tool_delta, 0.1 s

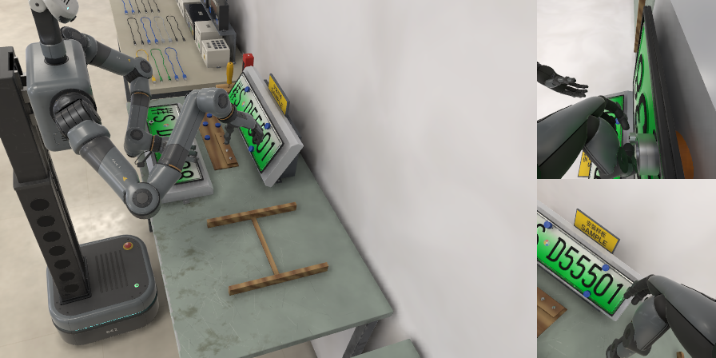R -7 943 1180, -3 100 9, 92 -1 38, 80, tips 17 -2 124, 28 95 125, 6 95 125, -17 95 121. L -183 1132 1289, 61 57 55, -77 31 55, 12, tips 18 -25 108, 25 -64 109, 6 -44 74, -13 -40 65. Base. Camera 1209, 6 69 72, 100 -9 0

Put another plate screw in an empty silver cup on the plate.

R500500500500500500499t500500500i500500500m500500500r500500500 L500500500500500500498t500497500i500500500m500500500r500500501 B500500500
